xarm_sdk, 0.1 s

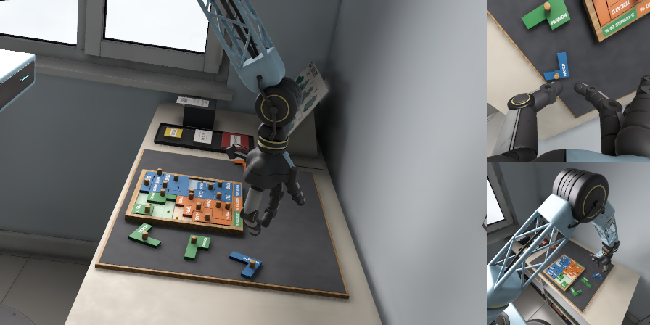R 769 -131 118, 4 6 -100, 55 83 8, 20, tips 0 -23 176, 30 125 157, 0 20 178, -30 123 158. Base. Camera 622 -1199 706, 8 92 -39, 99 -2 15
arm.set_servo_cartesian([769.2, -130.8, 118.0, 175.6, 0.1, 146.5])
arm.set_gripper_position(109)
arm.move_thumb(0.0, -22.7, 175.7)
arm.move_index(30.3, 124.6, 157.0)
arm.move_middle(0.0, 20.1, 177.9)
arm.move_ring(-30.3, 123.3, 158.3)
base.move(0.0, 0.0, 0.0)

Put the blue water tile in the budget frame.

arm.set_servo_cartesian([772.8, -140.7, 118.4, 175.7, 0.4, 146.4])
arm.set_gripper_position(108)
arm.move_thumb(0.0, -22.9, 175.7)
arm.move_index(30.3, 125.0, 157.2)
arm.move_middle(0.0, 19.4, 177.8)
arm.move_ring(-30.3, 125.0, 156.7)
base.move(0.1, 0.0, 0.0)
